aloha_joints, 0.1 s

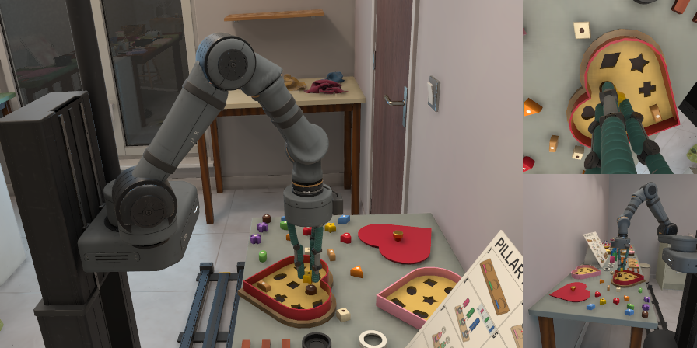R joints 66 -89 30 119 -8 35 39, 424 -14 74, 0 1 -100, -44 -90 -1, 23. Torso joints 744. Base. Camera 404 -950 696, -7 92 -38, 100 6 -6
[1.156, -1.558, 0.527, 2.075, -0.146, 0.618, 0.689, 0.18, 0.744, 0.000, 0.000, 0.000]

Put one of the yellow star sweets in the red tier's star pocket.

[1.239, -1.567, 0.506, 2.156, -0.137, 0.559, 0.610, 0.15, 0.743, 0.000, 0.000, 0.000]
